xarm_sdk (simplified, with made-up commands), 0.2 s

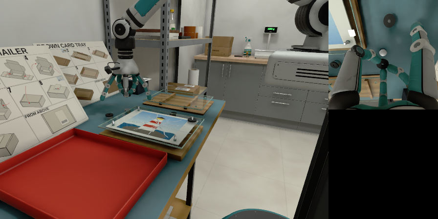R 660 194 74, 0 0 -100, 62 -79 0, 23, tips 0 -22 132, 92 -30 145, 11 14 132, -11 16 133, -89 -29 145. Base. Camera 116 820 315, 48 -81 -34, -86 -51 3
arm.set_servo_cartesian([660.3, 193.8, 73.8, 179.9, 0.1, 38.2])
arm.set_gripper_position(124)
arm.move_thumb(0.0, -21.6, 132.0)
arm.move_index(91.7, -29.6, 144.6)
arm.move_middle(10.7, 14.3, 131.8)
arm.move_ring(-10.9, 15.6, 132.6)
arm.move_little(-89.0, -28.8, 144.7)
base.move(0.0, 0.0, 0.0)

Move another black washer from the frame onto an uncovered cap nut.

arm.set_servo_cartesian([660.4, 193.6, 49.6, 179.9, 0.0, 38.2])
arm.set_gripper_position(43)
arm.move_thumb(0.0, -15.6, 128.0)
arm.move_index(92.1, -29.7, 143.4)
arm.move_middle(7.7, 10.4, 128.9)
arm.move_ring(-7.9, 8.6, 127.6)
arm.move_little(-89.1, -28.8, 144.6)
base.move(0.1, 0.0, 0.0)
